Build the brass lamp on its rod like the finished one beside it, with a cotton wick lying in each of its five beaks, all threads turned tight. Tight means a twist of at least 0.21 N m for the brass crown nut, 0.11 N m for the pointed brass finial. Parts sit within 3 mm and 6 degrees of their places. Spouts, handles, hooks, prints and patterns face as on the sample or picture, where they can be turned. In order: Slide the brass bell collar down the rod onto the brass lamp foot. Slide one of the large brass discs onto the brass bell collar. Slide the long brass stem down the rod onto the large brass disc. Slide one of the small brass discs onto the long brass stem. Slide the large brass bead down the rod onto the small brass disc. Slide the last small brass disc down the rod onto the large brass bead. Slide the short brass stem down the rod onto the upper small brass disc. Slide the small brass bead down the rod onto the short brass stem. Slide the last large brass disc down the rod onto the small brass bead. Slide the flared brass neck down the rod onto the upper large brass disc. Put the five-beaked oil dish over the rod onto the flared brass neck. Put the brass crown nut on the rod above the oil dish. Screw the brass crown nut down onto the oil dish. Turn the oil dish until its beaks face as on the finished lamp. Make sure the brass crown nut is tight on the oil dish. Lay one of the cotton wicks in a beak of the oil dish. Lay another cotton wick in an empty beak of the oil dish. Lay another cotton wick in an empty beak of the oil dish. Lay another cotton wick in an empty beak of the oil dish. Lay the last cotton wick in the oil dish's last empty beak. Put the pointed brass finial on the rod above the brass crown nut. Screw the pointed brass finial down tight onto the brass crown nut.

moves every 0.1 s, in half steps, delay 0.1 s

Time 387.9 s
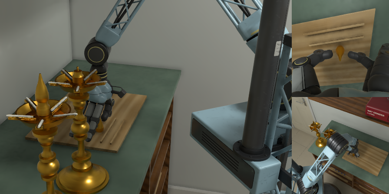C525 R463677571500600500457500410042t500466658i530622659m500532660r470625657e531515563

R500522500
R500512500
R501508501
hold
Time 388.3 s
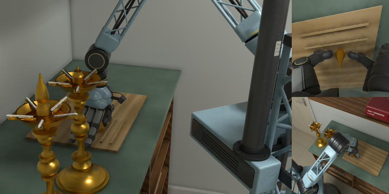C525 R463681571500600500457500410042t500466658i530622659m500532660r470625657e529517564

hold
R501500499
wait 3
Rt500506500i500503497m500496500
Rt500510500m500493500
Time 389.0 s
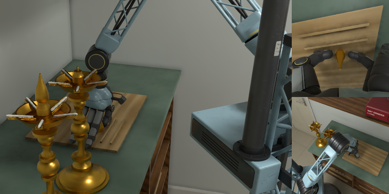C525 R463681571500600500457500410041t500467658i530622659m500531660r470625657e529517563

Rt500513500m500490500
Rt500511500i500503497m500489500
Rt500496500m500488500
Rt500499497i500502498m500492495r500497502
